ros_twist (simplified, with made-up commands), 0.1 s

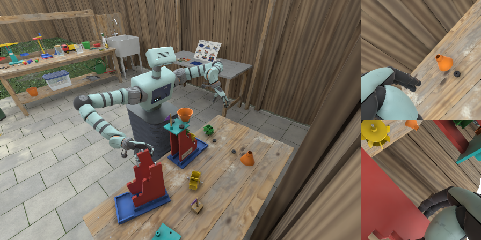R 564 -466 266, 93 -36 0, 36 93 11, 47, tips 14 9 105, 18 68 105, 4 69 105. L 559 159 274, 0 0 -100, -100 0 0, 81, tips 13 10 103, 18 -89 104, 3 -90 105. Base. Camera 1066 -725 867, -57 57 -59, 72 69 -3

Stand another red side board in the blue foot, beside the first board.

right_twist: {linear: {x: -0.004, y: 0.001, z: -0.007}, angular: {x: -0.14, y: 0.05, z: 0.00}}
right_gripper: {position: 0.032}
right_thumb: {thumb_x: 0.000, thumb_y: 0.000, thumb_z: 0.000}
right_index: {index_x: 0.000, index_y: 0.000, index_z: 0.000}
right_middle: {middle_x: 0.000, middle_y: 0.000, middle_z: 0.000}
left_twist: {linear: {x: 0.000, y: 0.000, z: 0.000}, angular: {x: 0.00, y: 0.00, z: 0.00}}
left_gripper: {position: 0.081}
left_thumb: {thumb_x: 0.000, thumb_y: 0.000, thumb_z: 0.000}
left_index: {index_x: 0.000, index_y: 0.000, index_z: 0.000}
left_middle: {middle_x: 0.000, middle_y: 0.000, middle_z: 0.000}
cmd_vel: {linear: {x: 0.000, y: 0.000}, angular: {z: 0.00}}
